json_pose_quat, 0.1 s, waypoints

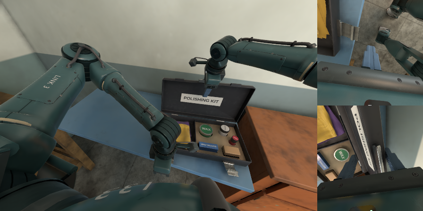R 624 -21 232, 36 4 -93, 92 14 36, 68. L 272 69 86, 0 -1 -100, -99 -15 0, 0. Base. Head 20 41. Camera 108 29 531, 71 26 -66, 35 -94 0
{"right": {"position": [0.624, -0.021, 0.232], "rotation": [0.124, 0.641, 0.745, 0.134], "gripper": 0.068}, "left": {"position": [0.272, 0.069, 0.086], "rotation": [0.004, 0.759, -0.651, 0.001], "gripper": 0.000}, "base": [0.000, 0.000, 0.000], "head": [0.352, 0.720]}

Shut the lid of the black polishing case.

{"right": {"position": [0.594, -0.026, 0.233], "rotation": [0.119, 0.642, 0.747, 0.128]}, "left": {"position": [0.272, 0.070, 0.086], "rotation": [0.006, 0.759, -0.651, 0.007]}, "head": [0.350, 0.720]}
